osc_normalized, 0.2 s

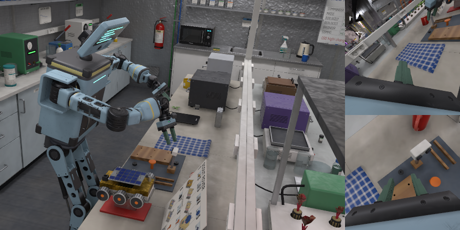R 573 -91 144, 42 -22 -88, -43 -90 2, 45. L 447 386 211, 73 -61 -32, -63 -43 -64, 0. Base. Camera 843 -1728 953, -16 92 -37, 98 20 9

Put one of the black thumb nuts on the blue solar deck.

[0.106, 0.006, -0.201, -0.016, -0.025, -0.062, 0.17, 0.000, 0.000, 0.000, 0.000, 0.000, 0.000, 1.00, 0.000, 0.002, 0.000]
